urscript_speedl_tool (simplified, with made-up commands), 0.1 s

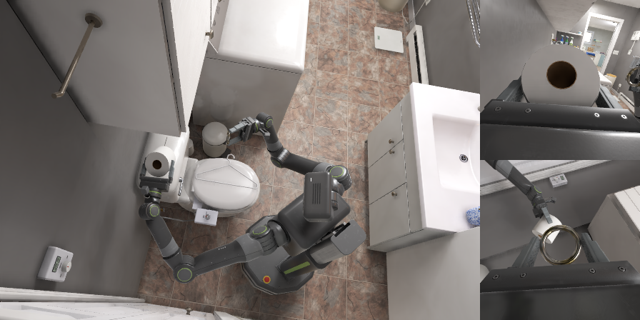R 77 1281 676, -78 -24 -58, 9 -96 27, 70. L -220 1276 541, 10 -9 99, 99 -9 -11, 100. Camera 2459, 8 91 40, 100 -9 0

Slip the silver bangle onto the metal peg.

right: speedl(in_tool([0.063, 0.229, 0.077, -0.42, 0.13, -0.40]), a=5)
right: rq_move(115)
left: speedl(in_tool([0.236, -0.043, -0.065, 0.11, 0.32, -0.02]), a=5)
left: rq_move(28)
